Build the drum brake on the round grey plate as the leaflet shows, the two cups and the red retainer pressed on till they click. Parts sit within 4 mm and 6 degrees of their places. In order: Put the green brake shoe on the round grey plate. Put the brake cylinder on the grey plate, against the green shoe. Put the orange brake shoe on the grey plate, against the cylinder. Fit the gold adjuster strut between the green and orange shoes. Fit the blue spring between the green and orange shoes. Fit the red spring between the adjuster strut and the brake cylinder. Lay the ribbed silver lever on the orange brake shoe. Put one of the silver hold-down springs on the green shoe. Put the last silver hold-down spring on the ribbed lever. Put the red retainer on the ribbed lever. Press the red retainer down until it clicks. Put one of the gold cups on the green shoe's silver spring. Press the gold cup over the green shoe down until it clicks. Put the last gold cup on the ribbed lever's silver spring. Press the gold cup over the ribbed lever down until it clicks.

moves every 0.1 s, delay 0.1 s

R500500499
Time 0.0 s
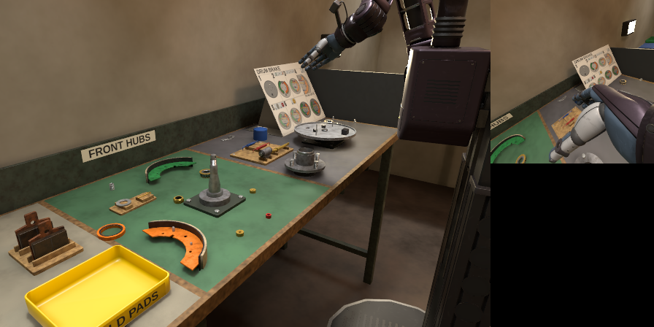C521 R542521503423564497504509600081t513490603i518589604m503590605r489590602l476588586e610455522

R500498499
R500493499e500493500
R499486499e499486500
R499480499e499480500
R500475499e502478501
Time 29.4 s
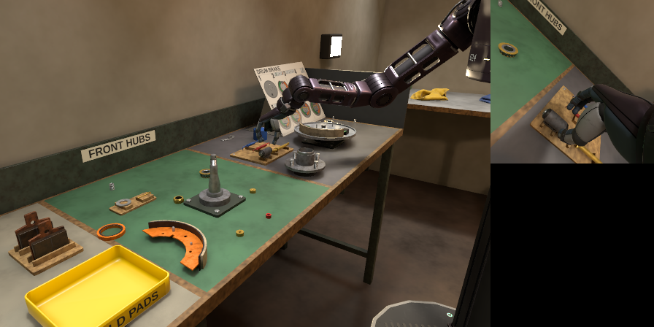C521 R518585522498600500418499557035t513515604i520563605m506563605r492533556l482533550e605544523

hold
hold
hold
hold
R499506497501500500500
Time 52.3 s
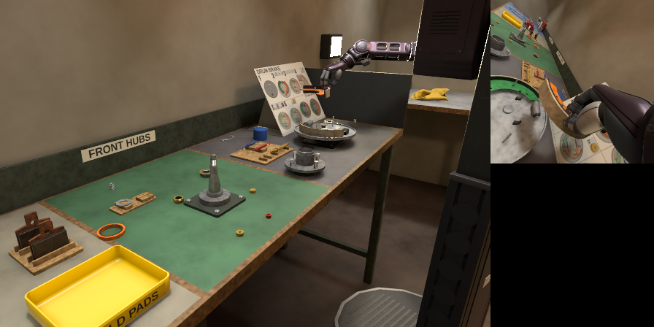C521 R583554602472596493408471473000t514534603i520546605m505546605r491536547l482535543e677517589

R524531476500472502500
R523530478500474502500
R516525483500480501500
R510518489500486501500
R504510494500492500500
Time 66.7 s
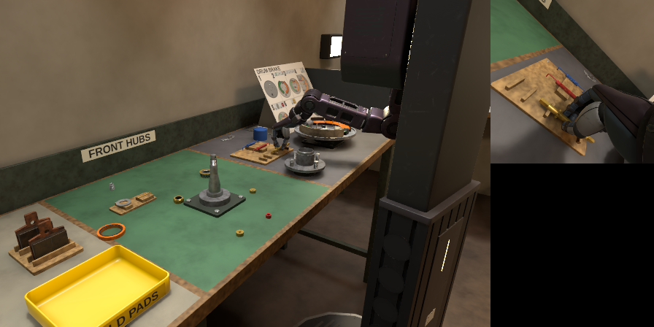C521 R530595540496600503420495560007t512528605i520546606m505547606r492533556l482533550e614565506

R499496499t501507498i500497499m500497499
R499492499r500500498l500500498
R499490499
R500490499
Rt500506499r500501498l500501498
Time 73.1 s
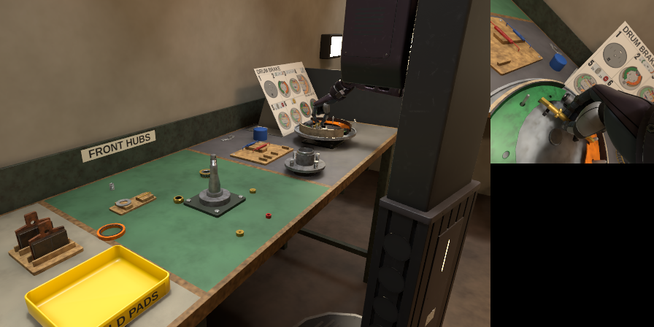C521 R572583577497600504419496559005t513529604i521547605m505547605r492535551l482534546e647543524

R499502499
R499502500
R499502500
R499502499
hold
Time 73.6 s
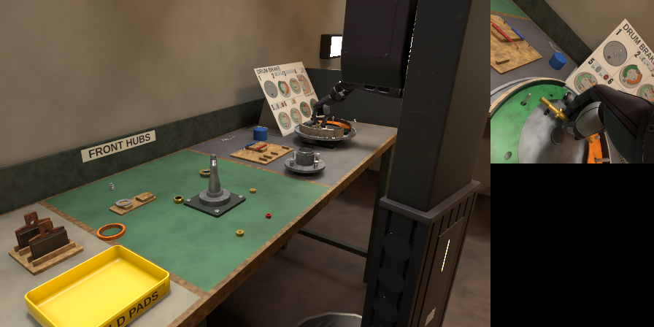C521 R572584577497600503419496559005t513529604i521547605m505547605r492535551l482534546e647543524

hold
hold
R499501500
R499503500500501500500
R499503499
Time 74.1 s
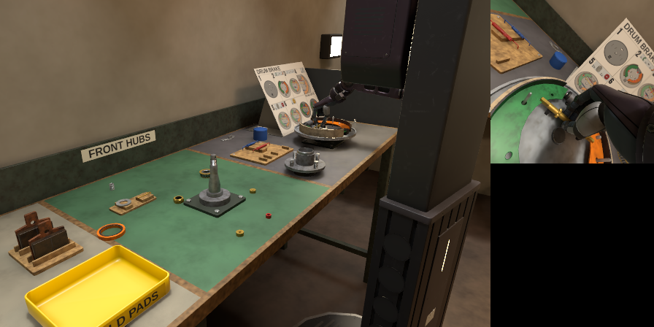C521 R572585577497600503419496559005t513529604i521547605m505547605r492535551l482534546e647543524

R499503499
hold
hold
hold
Rt500503500i499498500m500498500
Rt501500500i500500501m500499500
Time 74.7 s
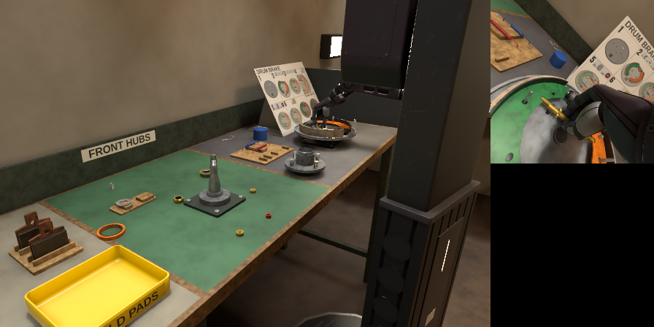C521 R572586577497600503420496560005t513529604i521547605m505547605r492535551l482534546e646544523

Rt500498500i500502500m500502500
Rt500496499i500504499m500505499
Ri500504499
Rt500498500i500505500m500504500r500500501l500500501
Rt500500501i500503500r500500502l500499502
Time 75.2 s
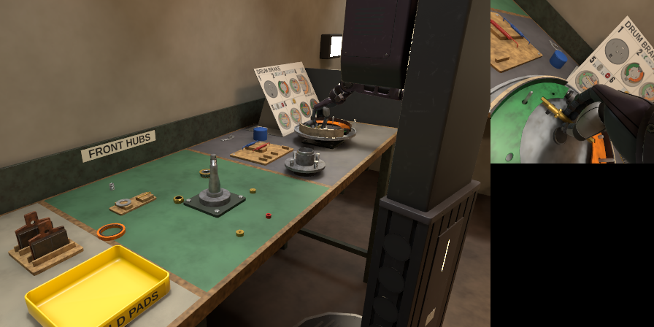C521 R572586577497600503420496560014t513525604i521551605m505552605r492535551l482534546e646544523

Rt500501500r500499503
Rt500501500l501499502
Rr500500502l501499502
Rr500500502l500500501
Rl500500501
Rl500500501
R500499499
R500493499
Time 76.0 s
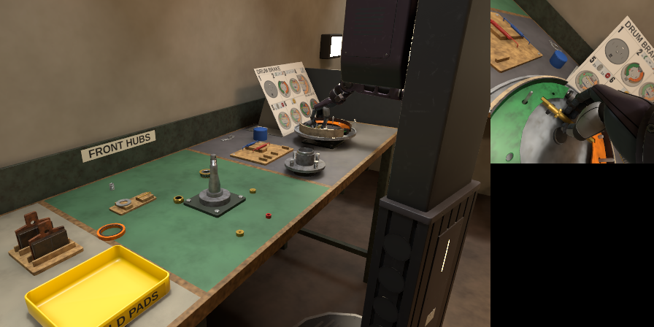C521 R572586577497600503420496560015t513526604i520553605m505553605r492534555l482533550e646544523

R499486499i499500500
R499480500
R499477500
R499477499
R499481499
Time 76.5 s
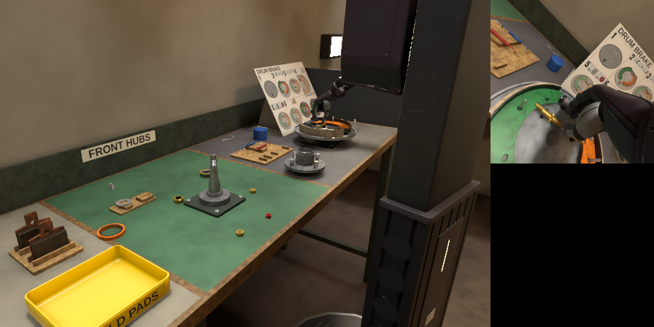C521 R572578577497600503420496560015t513526604i520553605m505553605r492534555l482533550e648541526

R500489499
hold
R499499499
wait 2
Rt500499500i500502501
Rt500491502i500511503m499494495
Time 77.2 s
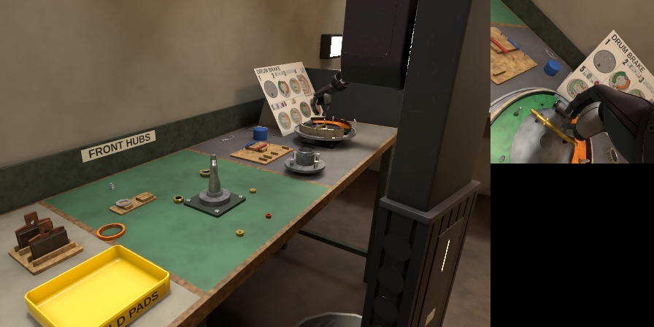C521 R572574577497600503420496560015t513525604i520554605m505553605r492534555l482533550e648539527

Rt500479502i498523502m499484480
Rt500470499i496529498m500484466
Rt500473497i495524496m501491466
Ri495514497m501499481
Rm500500493
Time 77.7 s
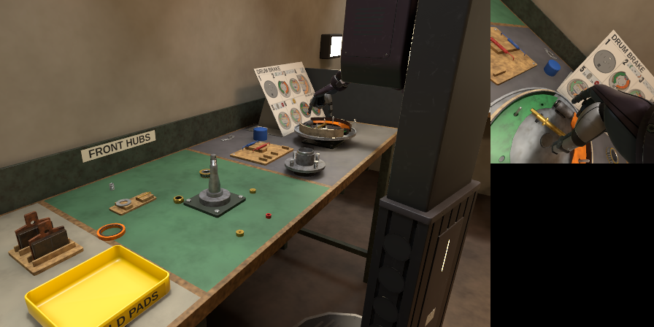C521 R572574577497600503420496560057t513493604i515588604m505536567r492534555l482533550e648539527

Rt500497499m500500496
hold
hold
hold
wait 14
Re506489506
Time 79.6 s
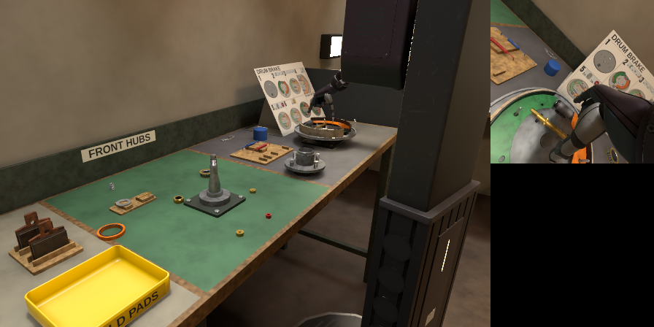C521 R572574577497600503420496560059t512490603i513587605m505536563r492534555l482533550e648539527

Re512474515
Re514464520
Re511463520
Re508465518
Re505468516
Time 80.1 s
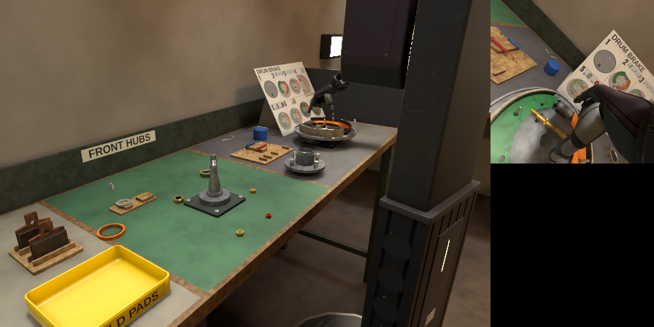C521 R572574577497600503420496560059t512490603i513587604m505536563r492534555l482533550e653528534

Re502471514
Re501474512
Re499477511
Re499480509
Re498483508
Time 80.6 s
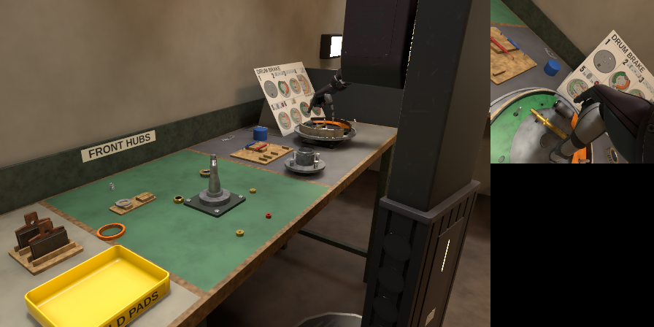C521 R572574577497600503420496560059t512490603i513587604m505536563r492534555l482533550e653514541

Re498484507
hold
R500500499
hold
hold
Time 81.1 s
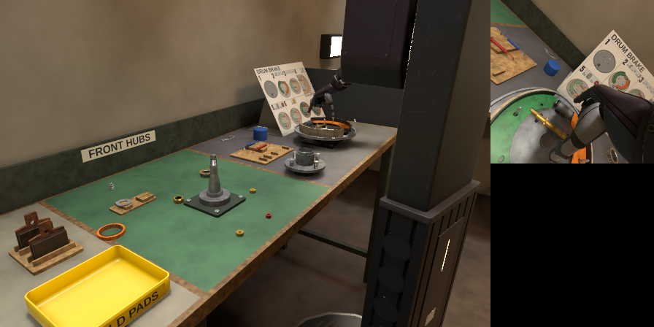C521 R572574577497600503420496560059t512490603i513587604m505536563r492534555l482533550e652508544

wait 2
R495490496504500503500t500508500i499492499
R489482493509500507500t500514496i499488493
R479484488515501512500t500516489i500487490
R469493483519501518500t500513488i500490488
R457503478519500522500t501511491i501490493
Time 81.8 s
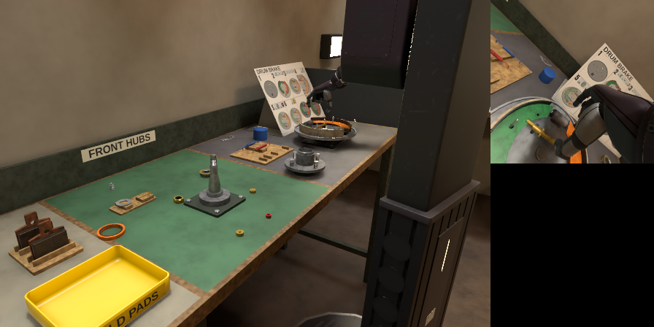C521 R568569576488598515421482559039t513503600i512574599m505536563r492534555l482533550e654508543

R449511476516500523500t501511496i501490496
R445517476508500518500t501509498i501491499
R444519477499499511500i500498499
R444521477495499506500t500501499i500499499m500500498r500500499l500501499
R445521478493499503500t501504500i501495500m500501500r499500500l500500501
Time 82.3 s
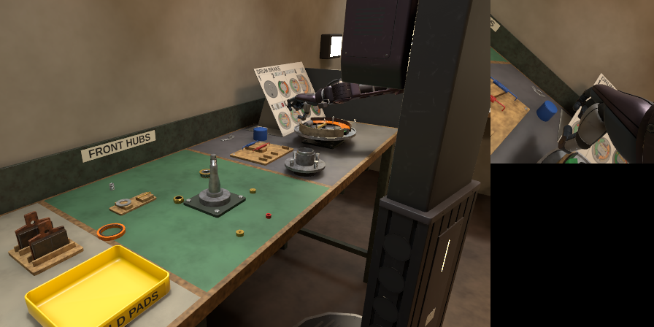C521 R539575564458585531433448553017t514519590i514561591m505536563r492534555l482533550e637539536

R444522479488499495500t500501500i500495500r500500501l500500501
R444520480484500484500t500503500i500496500m500500501r500500501
R448517482483500476500t500502500i500498500e426495521
R456513485485500473500t500503500
R470509489489500477500t500500499i500498500m500500499r500500499l500500499
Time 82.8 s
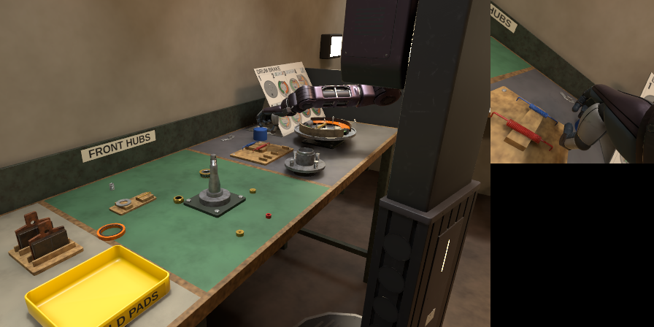C521 R513586553478597510426477563012t514522590i514556591m505536563r492534556l482533550e604544541

R481506491492500483500t500501500i500499500m500501500e458487505
R491503495496500490500i500498500e476489504
R496501498499500495500i500500501m500500501l501500500
Ri500501500
Ri500501500
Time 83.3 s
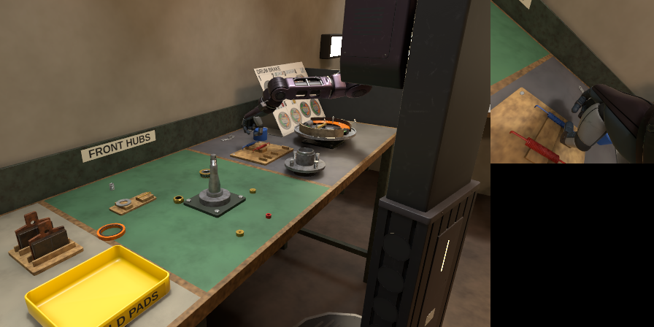C521 R506589550500600500423500564010t514524590i514555592m505537563r492534555l482533550e592540542

R499499499500500500500
hold
hold
hold
R498506498
R497512496
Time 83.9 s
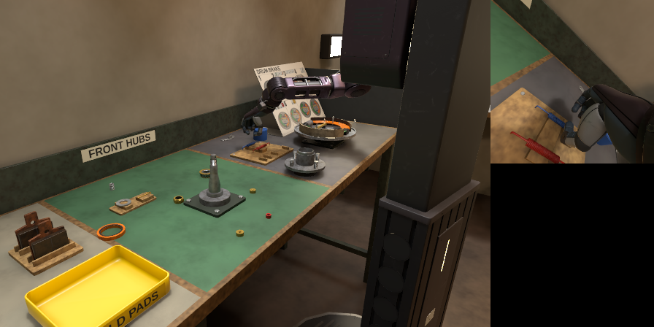C521 R505590550500600500423500564010t514524590i515556592m505537563r492534555l482533550e591540542

R497515496
R497513496
R498511498
R500510499
R500506499
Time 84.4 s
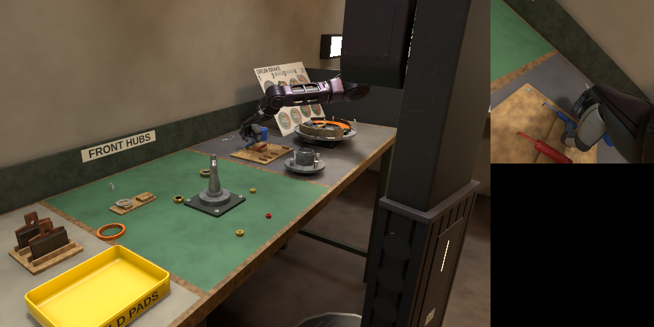C521 R504596550500600500423500564010t514524590i515556592m505537563r492534555l482533550e590543539

hold
hold
Rt500505500i500495500
hold
Ri501495500
Ri501495500
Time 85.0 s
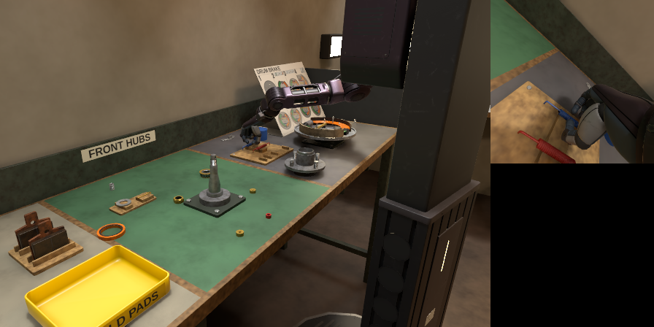C521 R505597549500600500423500564003t514528590i515551592m505536563r492534555l482533550e590543539

Ri501495500
Rt500501500i500495500
Rt500496500i500495499
Rt501499500i500499499
Rt501503498i501498498m500500498r500500499l500500499
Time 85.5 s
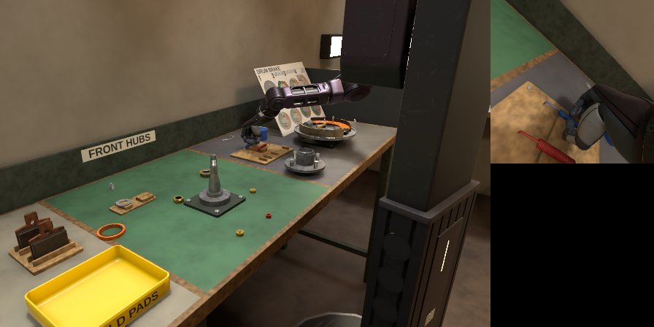C521 R505597549500600500423500564001t514527590i516545592m505536563r492534555l482533550e590543539

Rt501506498i501497498m500500497r500500497l500500498
hold
R500496498i500496498m500500497l501500498
R500492498m500500497r500500498l501500498
R500489499r500500498
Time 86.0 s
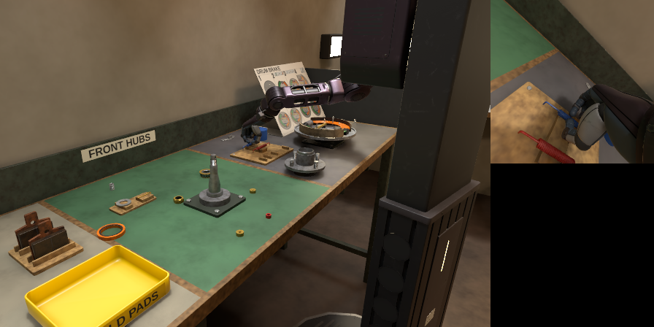C521 R505595549500600500423500564001t515528590i516546592m505537558r492534552l483533547e590543539

R499490500m500500497r500500498l500500498
R499493500
R500497499
Rm500501498r500501499l500501499
hold
hold
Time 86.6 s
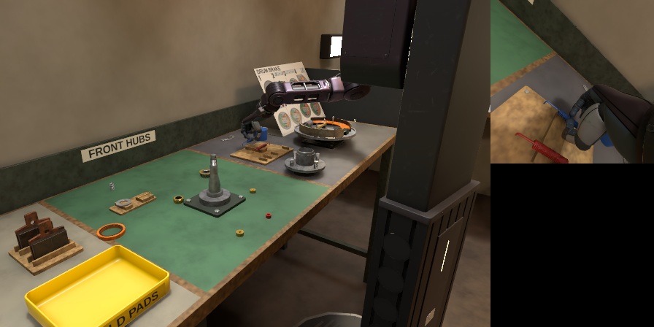C521 R505593549500600500423500564001t515528590i516546592m505537554r492534550l482534545e590542540

R508490504
R519481509r500501499l500501499
R535477516
R549480520e549482519
R559481523499499500500
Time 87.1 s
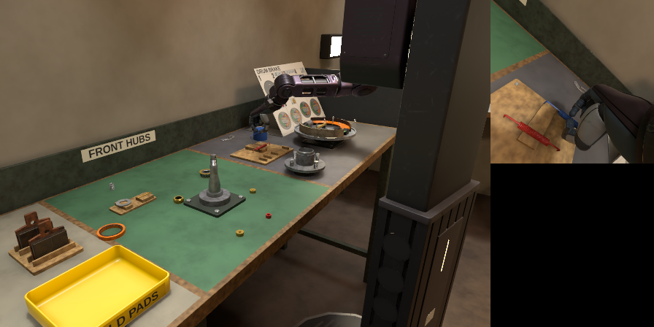C521 R515586554500600500423500564001t515528590i516546592m505538554r492535549l482535544e598539544

R562482522
R563483519
R564484516
R565485513500499499500
R567487510
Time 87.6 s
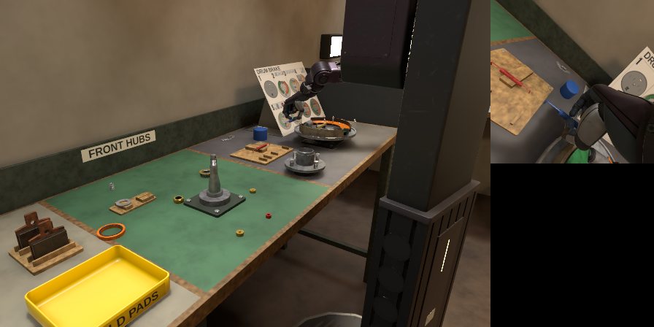C521 R550577566500600500422500563001t515528590i516546592m505538554r492535549l482535544e636523548

R567490507
R566494505499500499500
R561504502499499499500
R553515500
R534522499
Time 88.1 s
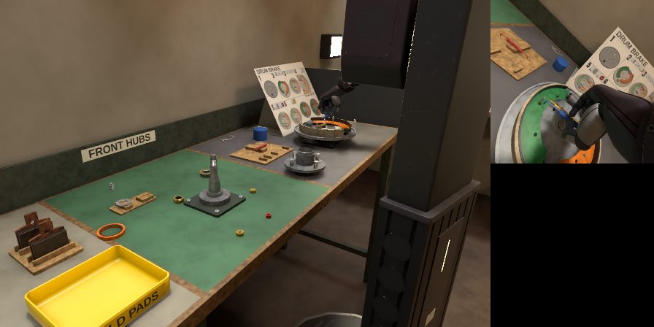C521 R580575568500600499421501562001t515528590i516546592m505538554r492535549l482535544e656505542

R516523500
R503516500
R499507500
R499502499
hold
